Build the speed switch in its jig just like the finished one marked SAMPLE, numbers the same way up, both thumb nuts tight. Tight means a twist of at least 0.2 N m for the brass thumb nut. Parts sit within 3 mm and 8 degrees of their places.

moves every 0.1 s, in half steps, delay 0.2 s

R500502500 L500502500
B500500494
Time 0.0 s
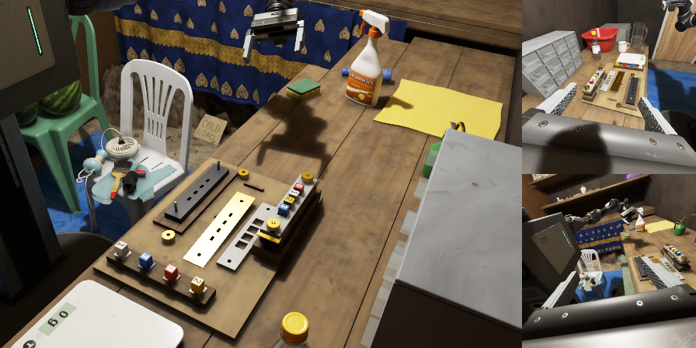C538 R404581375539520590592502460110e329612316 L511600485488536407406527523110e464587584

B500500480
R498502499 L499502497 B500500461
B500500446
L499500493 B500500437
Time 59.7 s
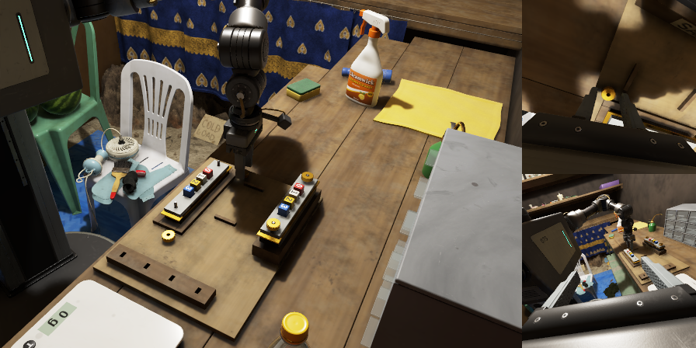C538 R378581364561520577578502438110e289612327 L497658453500600500468500405040e499563508

hold
hold
L500502500500498500460
hold
hold
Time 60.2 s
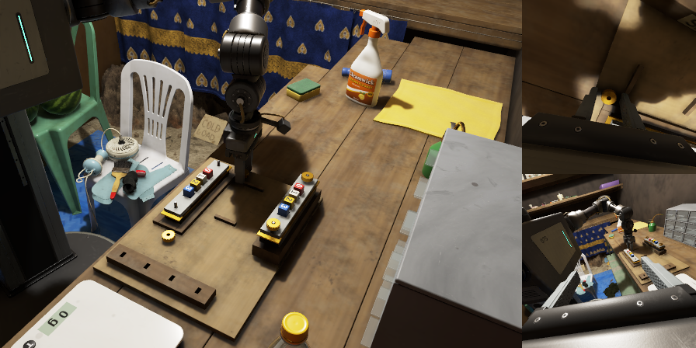C538 R378581364561520577578502438110e289612327 L497660454500600500468500405040e499564508

hold
hold
hold
L500480500500496500500
L498458499500486500500e494466504
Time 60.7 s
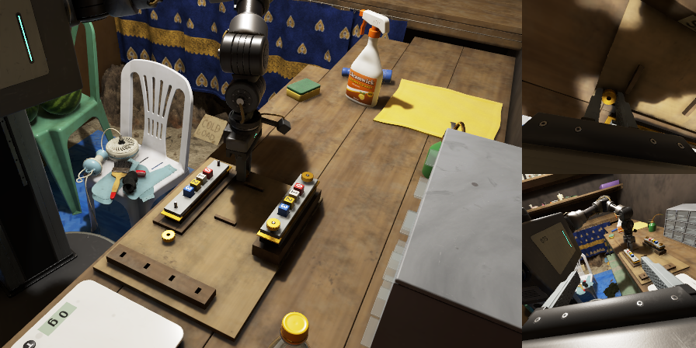C538 R378581364561520577578502438110e289612327 L497660454500600500469500405024e499564508

L490442498500456500500
L482440497502426501500
L479452498502404501500
L481472499500398500500e494472500
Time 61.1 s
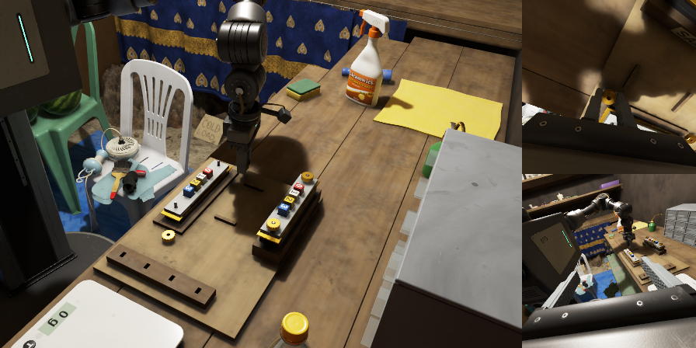C538 R378581364561520577578502438110e289612327 L496651453500600500489500401024e498558510

L481486499499394502500e493474495
L481492499499396502500e496484498
L483498499499408502500
L487502499500420500500
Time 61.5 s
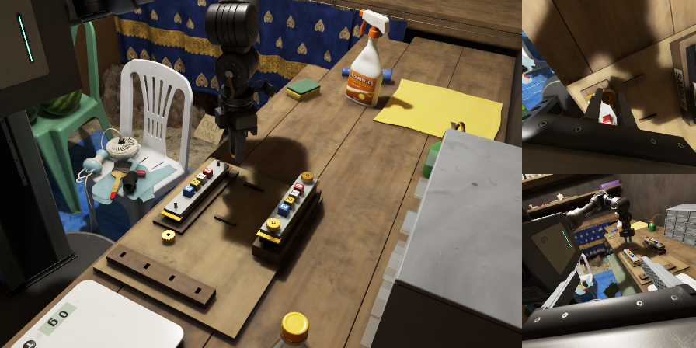C538 R378581364561520577578502438110e289612327 L492645453500600500557500418024e497554510

L487502499502422501500
L484502498502416501500
L481502499500408500500e497488492
L479502498500400500500e495480491
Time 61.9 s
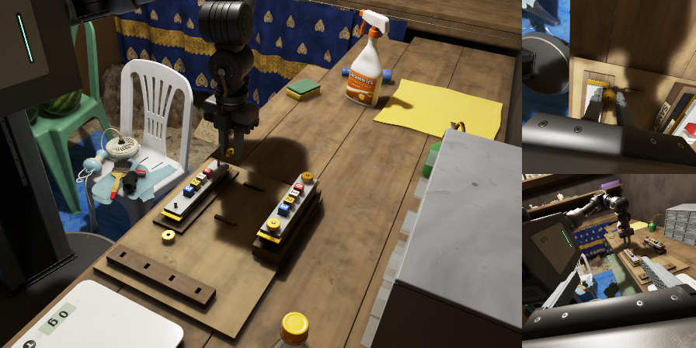C538 R378581364561520577578502438110e289612327 L489645453500600500593500464024e497555509

L477502497499404502500e497488492
L477504497499416502500e499496493
L483510499500444500500e500502494
L489512500500470500500
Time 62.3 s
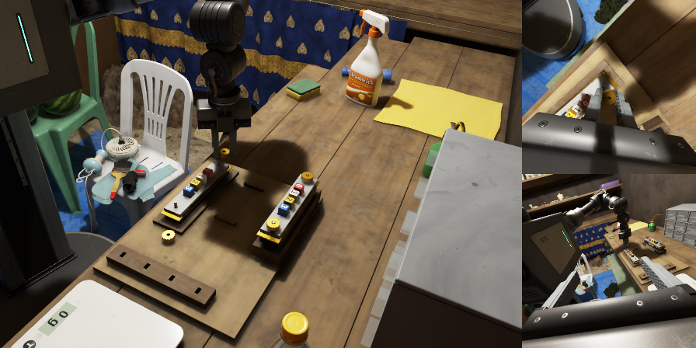C538 R378581364561520577578502438110e289612327 L485645452500600500596500529024e497553507

L494510500499488502500
L498506499
L500504500
hold
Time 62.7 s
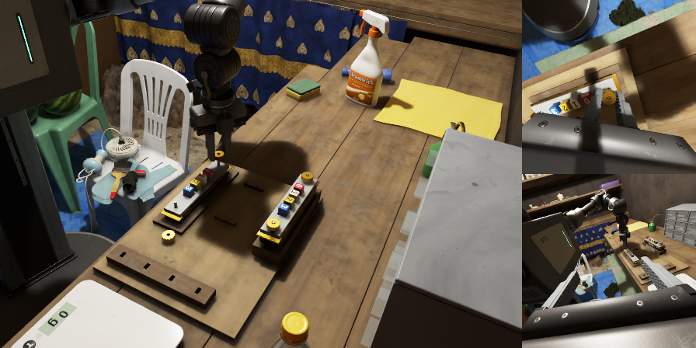C538 R378581364561520577578502438110e289612327 L483647452499600500588501548024e497554507

L500502500501500498500
hold
hold
hold
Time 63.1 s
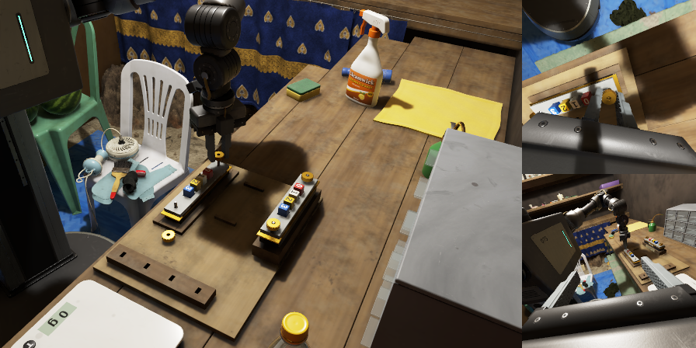C538 R378581364561520577578502438110e289612327 L483647452500600500588500548024e497554506

L501506503
L500508504
L499510502
L500510500
L500512500
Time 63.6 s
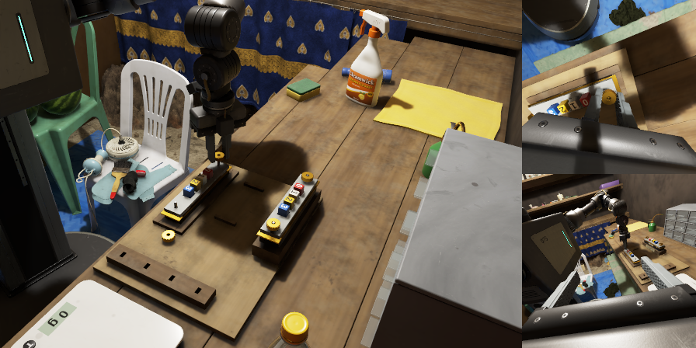C538 R378581364561520577578502438110e289612327 L483648452500600500588500548024e497555507

L499512502
L499514502
L500512500
L500510500
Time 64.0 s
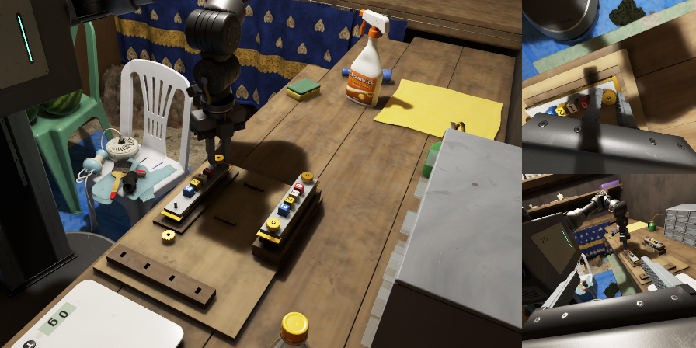C538 R378581364561520577578502438110e289612327 L483650452500600500588500548024e497556506

L500508500
hold
hold
hold
L500506500500516500500
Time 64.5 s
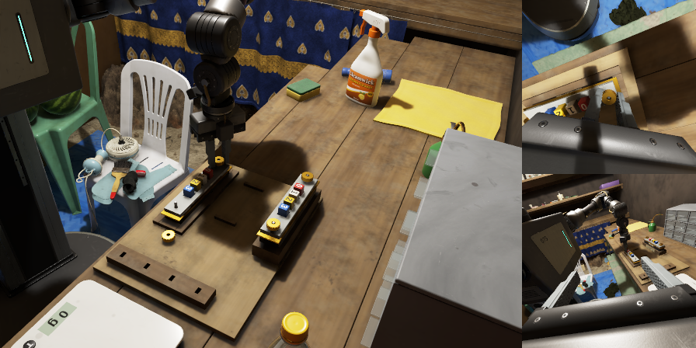C538 R378581364561520577578502438110e289612327 L483651452500600500588500548024e498557506

L500506500500536500500
L500506500500568500500
L500506500500596500500e499492497
L500506500500610500500
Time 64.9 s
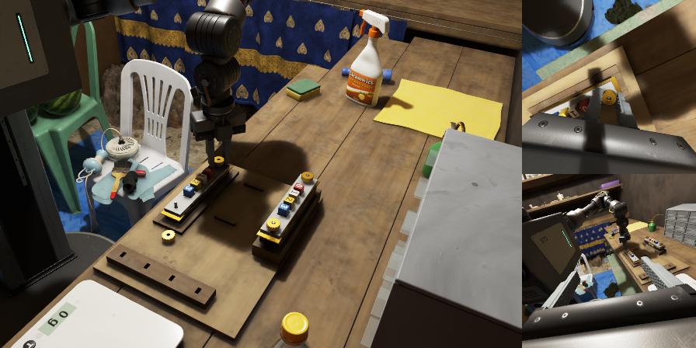C538 R378581364561520577578502438110e289612327 L483651452500600500597500526024e498557506

L500506500500614500500
L500506500500614500500e498496495
L500506500500614500500
L500506500500614500500e497488497
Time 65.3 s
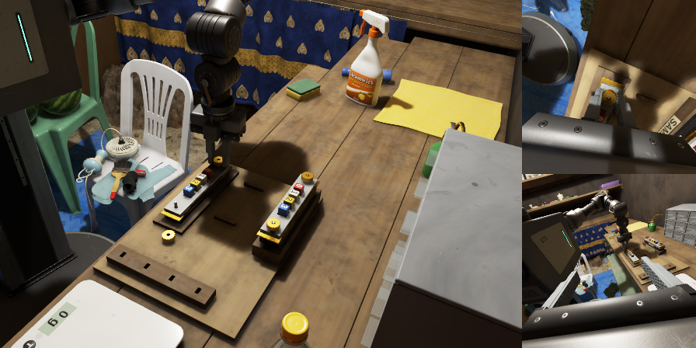C538 R378581364561520577578502438110e289612327 L483651452500600500587500450024e497556506

L498506499500614500500
L498506499500614500500
L498506499498614499500
L499506502498614499500e498494499
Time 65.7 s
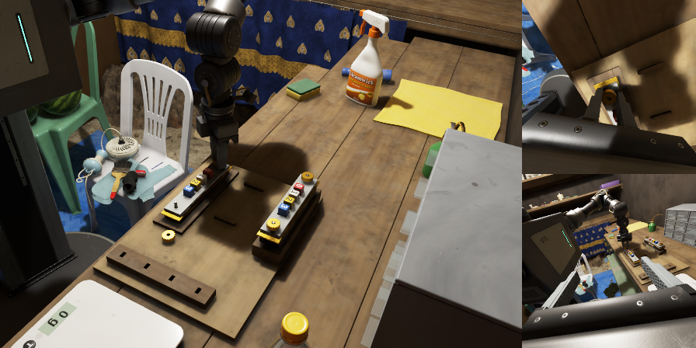C538 R378581364561520577578502438110e289612327 L483651452500600500526500404024e497554505

L499504502500614500500
L499504502500614500500
L499504502500614500500e497492497
L499504502500614500500
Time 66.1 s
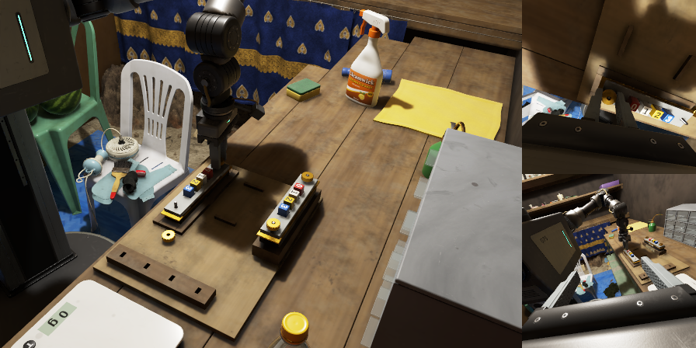C538 R378581363561520577578502438110e289612327 L483651452500600500450500414024e497553505

L499504502500612500500e501508503
L499504502500612500500
L500504500500614500500
L500504500501614498500
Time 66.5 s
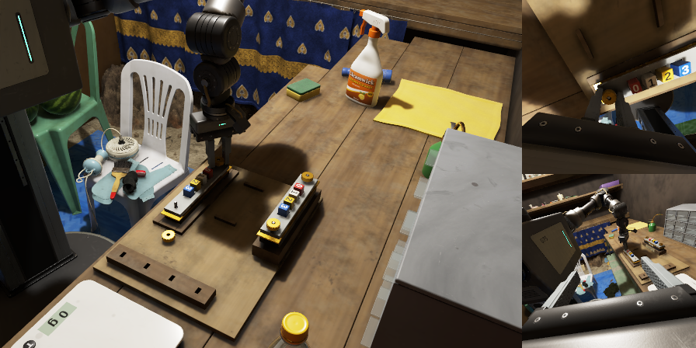C538 R378581364561520577578502438110e289612327 L483651452500600500403500476024e497553505

L500504500500612500500
L502504501500612500500
L502504501500612500500e498490499
L502504501498612499500
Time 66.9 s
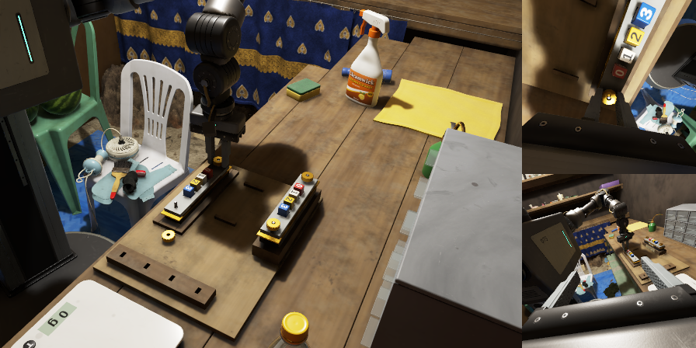C538 R378581364561520577578502438110e289612327 L483651452500600500415500552024e497553504

L502504501500612500500e503508503
L502504501500612500500
L502504501498606499500
L502504501498568499500
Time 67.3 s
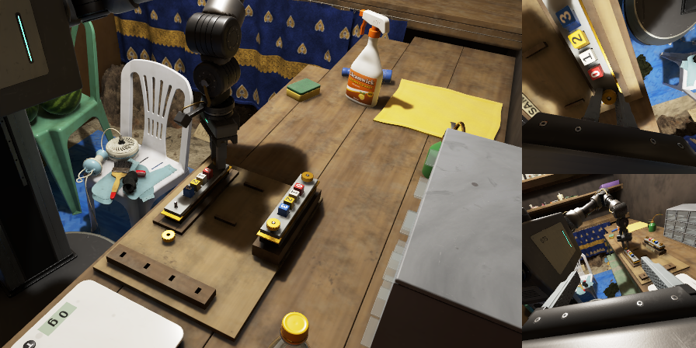C538 R378581364561520577578502438110e289612327 L483651452500600500477500597024e497554505

L502504501500528500500
hold
hold
L500502500
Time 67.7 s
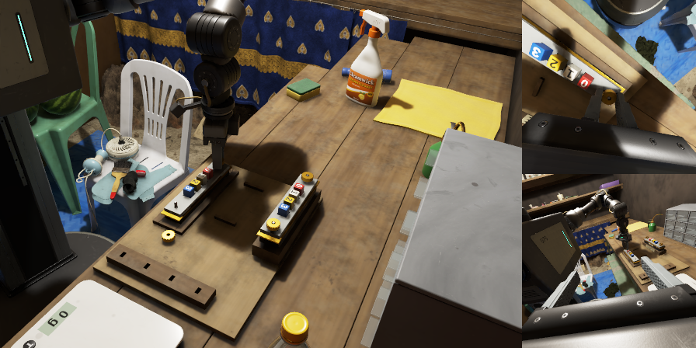C538 R378581364561520577578502438110e289612327 L483651452500600500508500600024e497554505

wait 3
L502504501500484500510
L502504501500462500508
L502504501500428500500
L500502500500400500500
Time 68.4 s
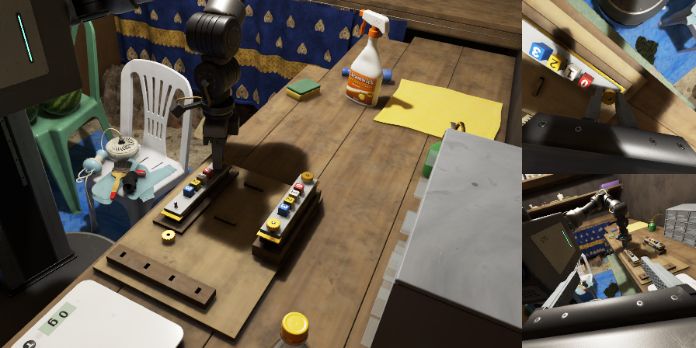C538 R378581364561520577578502438110e289612327 L483651452500600500501500600026e497554505

L500502500500386500500e500502500
L498502499500384500500
L498502499500384500500
L500502500500382500500
